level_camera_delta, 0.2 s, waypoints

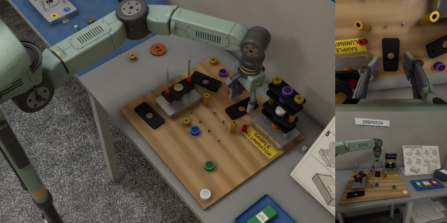R 224 1052 838, -1 100 0, -50 0 86, 61. Base. Camera 1909, -1 80 60, 100 1 0

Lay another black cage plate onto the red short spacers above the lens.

R500510500500500499500 B500500500
